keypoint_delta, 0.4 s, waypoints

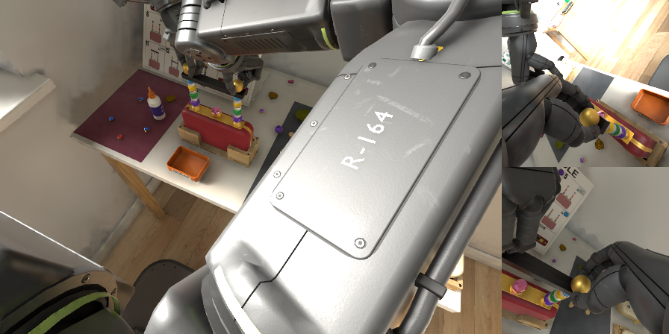R -11 387 422, 0 100 0, 56 0 83, 18, tips 13 24 104, 20 56 105, 5 54 105, -8 34 53, -18 32 48. L -121 388 474, -1 100 0, -69 0 72, 18, tips 13 -24 104, 20 -55 105, 5 -54 105, -8 -34 54, -18 -33 49. Base. Camera 644, 4 87 50, 100 -4 0

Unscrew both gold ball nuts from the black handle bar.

R500500500529500508474500488t501515496i499491498m500494498r500500497l500501497 L500500499505499471495499528t502484496i499508498m500510497r499500497l501500498 B500500500
